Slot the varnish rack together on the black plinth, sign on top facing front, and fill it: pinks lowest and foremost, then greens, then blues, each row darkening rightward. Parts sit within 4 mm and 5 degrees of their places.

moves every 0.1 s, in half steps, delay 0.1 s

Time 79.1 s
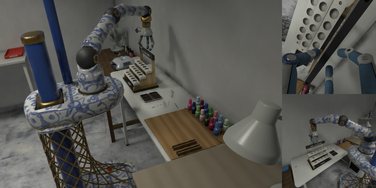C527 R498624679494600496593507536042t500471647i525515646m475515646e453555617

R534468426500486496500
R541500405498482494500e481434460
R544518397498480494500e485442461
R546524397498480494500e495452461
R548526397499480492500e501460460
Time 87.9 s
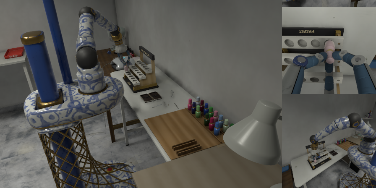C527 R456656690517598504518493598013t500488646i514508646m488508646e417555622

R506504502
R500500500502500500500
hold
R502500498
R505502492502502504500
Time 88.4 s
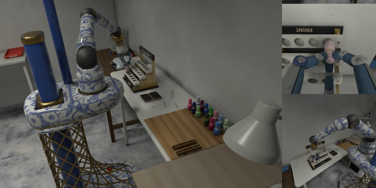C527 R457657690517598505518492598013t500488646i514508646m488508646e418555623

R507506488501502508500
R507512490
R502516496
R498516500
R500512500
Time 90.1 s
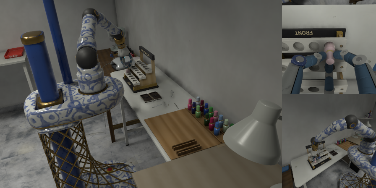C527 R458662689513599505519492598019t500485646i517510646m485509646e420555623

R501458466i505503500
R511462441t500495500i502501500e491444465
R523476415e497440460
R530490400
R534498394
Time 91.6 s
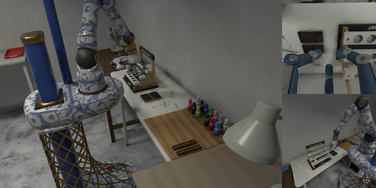C527 R485654620515599506520491598034t500475646i522513646m479513646e441523590

R580506424
R586506428500500496500
R588506431
R588508431
R588508431500500498500
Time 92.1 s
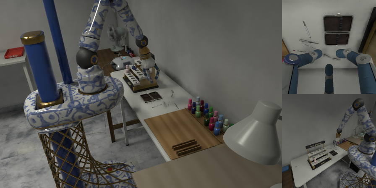C527 R507656601517598507519490598034t500475646i522513646m479513646e459525580

R586508428500500496500e555518464
R584508426
R582508426500500496500
R582508426
R580506424500502496500
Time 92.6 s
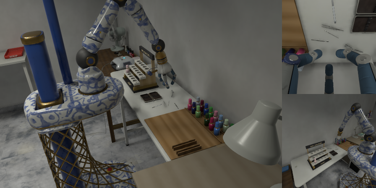C527 R530658581519598507519489598034t500475646i522513646m479513646e474530568

R578506422
R576508422500500496500
R576508420500500496500
R576508420500500496500
R575508417500500496500
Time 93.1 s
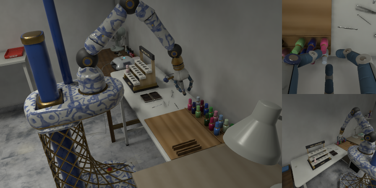C527 R552660561521598508519489598034t500475646i522513646m479513646e486539555

R573508417500500494500e536538455
R571508417e535542457
R571508417500500496500e534548454
R569508417500500496500
R560506424500500494500
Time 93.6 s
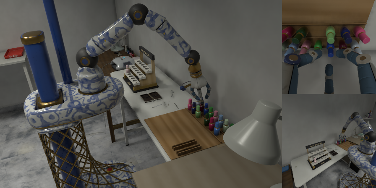C527 R571663538523597508518487598034t500475646i522513646m479513646e496551542

R549508438
R533516458
R520522477500502498500
R509516491
hold
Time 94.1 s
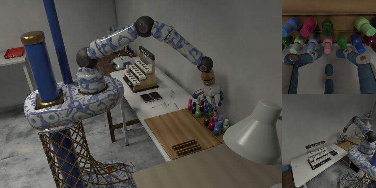C527 R581667526525596509518486597034t500475646i522513646m479513646e500561536

R498500500
hold
hold
hold
R500516500t500504500i497498500m503498500
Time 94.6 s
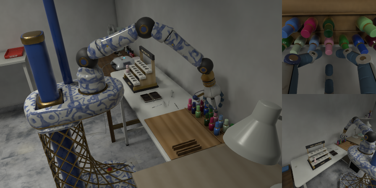C527 R581667526526596509519486597034t500475646i522513646m479513646e500560536

R502534500
R502538500m503498500
R500528500t500504500i497498500m504498500
R498516500i497498500m504498500
Rt500504500i497498500m504498500
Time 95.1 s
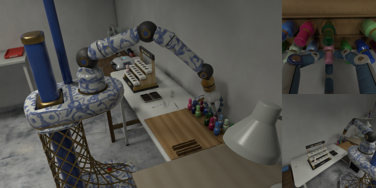C527 R581674526526596509518486597024t500481646i518510646m483510646e502565535

R500500500t500504500i497498500m504497500
Ri497498500m504497500
Rt500504500i497498500m504497500
Rt500499501i496498501m499500500
R500490500t500501500i499500500m502498499
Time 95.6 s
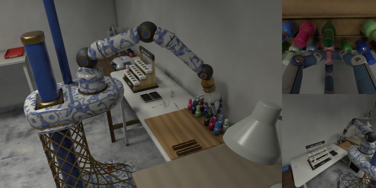C527 R581674526526596509519486597017t500484647i514508647m486508647e502565535

R500472500t500504498i495497497m507495496
R500444500t500509496i491495494m513493494
R498418502t500510495i490494493m513493493
R489406513i490495494m511494494
R474404530i489494494e463426531
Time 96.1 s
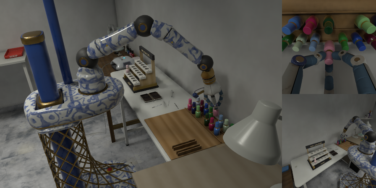C527 R581658527526596509519486597014t500485646i514507646m488507646e497554537

R456424553500500502500t500510495i488493494m513492493
R440456572t500511494i486492492m514491491
R432482581500498504500t500512494m515491491
R427498587
R425506586500500504500
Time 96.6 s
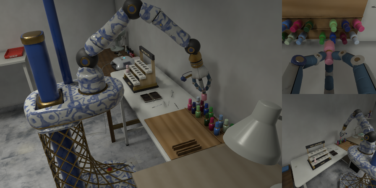C527 R565648545525596508518487597013t500485646i513507646m488507646e486537548

R423508586t500510495i488493493m512492493
R421506584498500504500t500511494i486492492m513491492
R419506582t500508496i490494495m509493495
R419506582t500509496i489494494m511493494
R420506580500500504500t500508496i490495495m510494495
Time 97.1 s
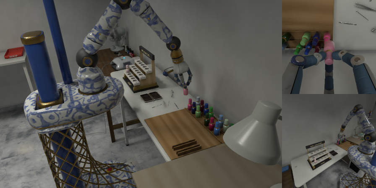C527 R543650568524597507519489598014t500485646i514507646m488507646e474528560

R418506578
R416506578
R414506576t500509496i490494495m511493494e452484546
R414506574500500504500m510493494e452488546
R414506574e450490544
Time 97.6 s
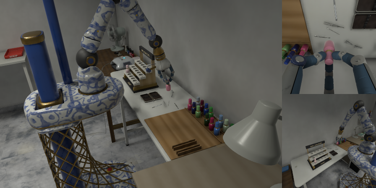C527 R520651588522597506519489598014t500485646i514507646m488507646e462523572

R412504571e449490542
R410506571500498502500e447492542
R410506569e443496542
R410506571500500504500e439498541
R410504573e437502539
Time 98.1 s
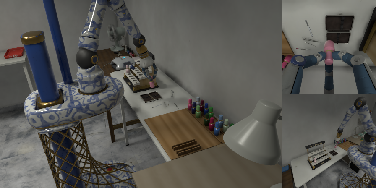C527 R497653607520598506519490598014t500485646i514507646m488507646e447522584

R414504576e437506541
R420504580e437510541
R427504589m509494495e441514542
R435502593502498502500e445520542
R440500598t500510495i489493494m511493494e449524540
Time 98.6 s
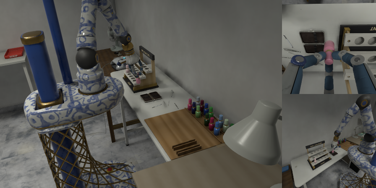C527 R476654629519598506519491598014t500485646i514507646m488507646e429525596

R448500602500500502500t500509496i490494495m509494495e455530541
R456500605500500502500i490494494m510493494e461536543
R462500605t500511495i488493494m512492494
R464500608t500512494i486492492m513491492
R466500608502500502500t500513494m514491492
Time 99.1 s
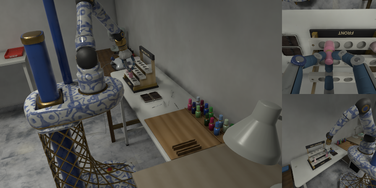C527 R464654657519598505519492598014t500485646i513507646m488507646e419535608

R470500600t500511494i487492493m512492493
R475500588t500513494i486491492m514491492
R487506567
R507516541
R517518517
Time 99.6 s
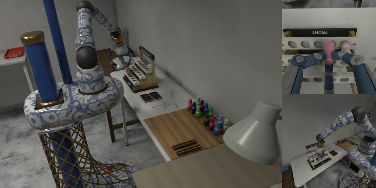C527 R459656678518598505519492598013t500485646i513507646m488507646e417546617

R512510505t500511494i488493493m511492493
Rt500509496i491494495m509494495
hold
hold
hold
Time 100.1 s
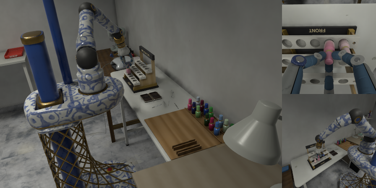C527 R461657678518598506519491598014t500485646i514507646m488507646e418547618

R502502500498500500500
R504508502496498500500
R504514502
R502516498
R500514498
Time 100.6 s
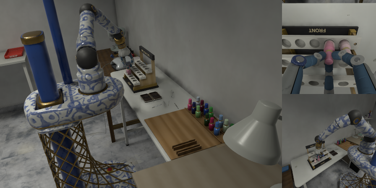C527 R461660679518598504518493598014t500485646i514507646m488507646e419549619

R500512500
hold
hold
hold
hold
R500504500t500507496i493496496m506495496
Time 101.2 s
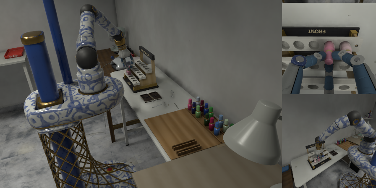C527 R461662679518598504518493598014t500485646i514507646m488507646e419550620

R500508500t500502499i498498499m502498499
Rt500499500i501500500m499500500
R500502498t500499500i501500500m499501500
Rt500498500i502501500m499501500e492506503
R500498500t500497500i502501500m498501500
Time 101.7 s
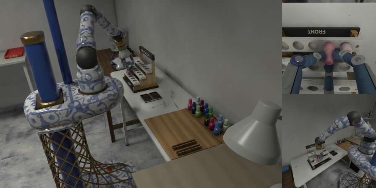C527 R461663679518598504518493598018t500483646i515508646m486508647e419551620

R496480498t500494500i505503500m494503500
R495464492t500493500i506504500m493504500
R501458464
R513462437
R525476412
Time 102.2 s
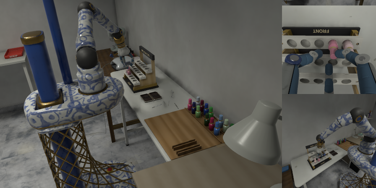C527 R462655672518598504518492598033t500475646i521512646m479512647e418543614

R532490398
R536498392
R537500390498500498500
R540500393
R546500395
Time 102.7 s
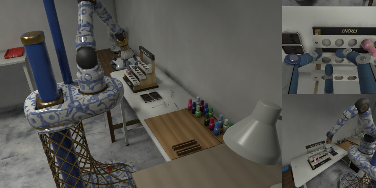C527 R471654643519598505518492598034t500475646i522512646m479512647e425530602

R556502400
R564504405500502498500
R571506411e554488472
R579506418
R586506426500500498500
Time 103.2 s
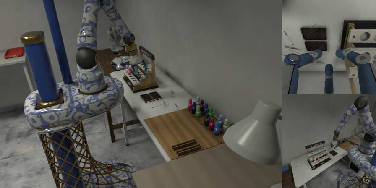C527 R489655619519598505519491598034t500475646i522512646m479512647e440525592

R592508431
R595510437500500498500
R597510439
R595510437500502496500
R593510435
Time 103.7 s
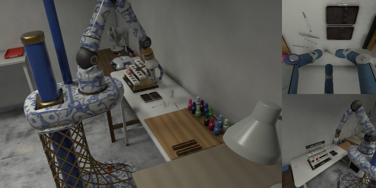C527 R514658602521598506519490598034t500475646i522512646m479512647e461527583

R591510433502500496500
R590510429502500496500
R584510422
R580510422500500496500
R578512420502500494500
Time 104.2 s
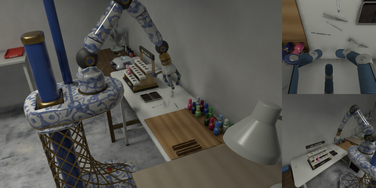C527 R538660583523597507518489598034t500475646i522512646m479512647e478533569

R575512417e545526441
R566510423502500496500e538526451
R553510438e531524456
R535516457
R520524475500502498500
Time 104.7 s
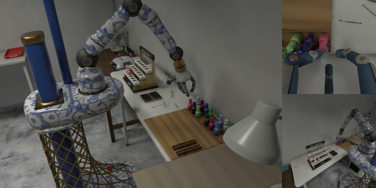C527 R554664565525596509518487597034t500475646i522512646m479512647e488540556

R509516491
R502506498500500498500
hold
hold
R498516498t500502500i499500500m503499500
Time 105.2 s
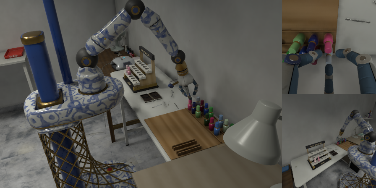C527 R555666564526596509518486597034t500475646i522512646m479512647e489542554

R494534496t500504500i497498500m504498500
R494538496t500504500m504497500
R498532498t500504500i497498501m504497500
R500518500t500504500i497498500m504497500
Rt500504500i496498500m505498500
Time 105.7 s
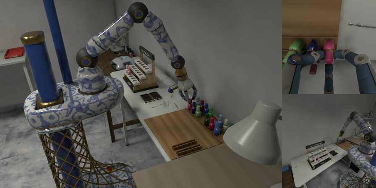C527 R554674563526596509518486597024t500480646i518510647m484509647e493546553

Rt500504500i495498500m505498500
Rt500504500i496498500m505497500
R500498500t500504500i496498500m501499499
R500482500t500501500i499499500m502498499
R496466506t500504498i494496497m507495496
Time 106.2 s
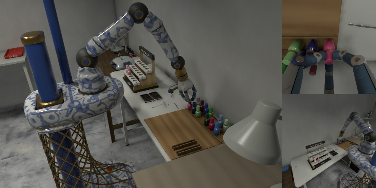C527 R554673563526596509518486597017t500484647i515509647m487508647e492545553

R484460529t500509495i488493493m513492493
R468464556498500502500
R454472577498500504500
R443478586m511494494
R437482585500500504500
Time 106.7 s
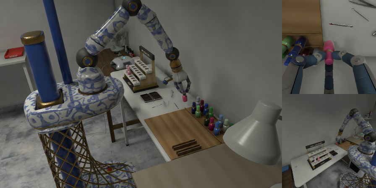C527 R545664578525597508518488598014t500485646i514508646m488507646e483537565

R431484583500500504500
R426484579498500504500
R422484576498500504500
R418484570
R415486564500500504500
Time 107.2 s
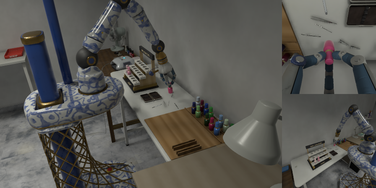C527 R524660599522597506519489598014t500485646i514508646m488507646e468531581

R409486559
R405486555
R404486549500500504500
R402488547e423486530
R404490549
